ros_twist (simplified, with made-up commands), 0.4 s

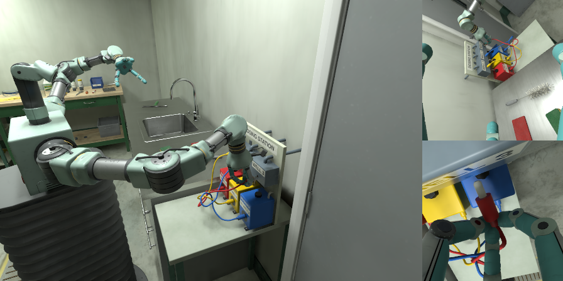R 581 -483 1061, 20 -5 -98, -89 -42 -16, 0, tips 0 -8 143, 13 5 144, -2 1 143. L 445 196 1392, 2 -93 -38, -89 16 -43, 142, tips 0 82 147, 71 -41 147, -71 -41 147. Base. Camera 51 -1006 1580, 54 73 -42, 80 -60 -2

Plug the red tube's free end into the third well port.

right_twist: {linear: {x: 0.022, y: 0.001, z: 0.009}, angular: {x: 0.04, y: 0.15, z: 0.02}}
right_gripper: {position: 0.042}
right_thumb: {thumb_x: 0.000, thumb_y: 0.000, thumb_z: 0.000}
right_index: {index_x: 0.000, index_y: 0.000, index_z: 0.000}
right_middle: {middle_x: 0.000, middle_y: 0.000, middle_z: 0.000}
left_twist: {linear: {x: 0.000, y: 0.000, z: 0.000}, angular: {x: 0.00, y: 0.00, z: 0.00}}
left_gripper: {position: 0.142}
left_thumb: {thumb_x: 0.000, thumb_y: 0.000, thumb_z: 0.000}
left_index: {index_x: 0.000, index_y: 0.000, index_z: 0.000}
left_middle: {middle_x: 0.000, middle_y: 0.000, middle_z: 0.000}
cmd_vel: {linear: {x: 0.000, y: 0.000}, angular: {z: 0.000}}
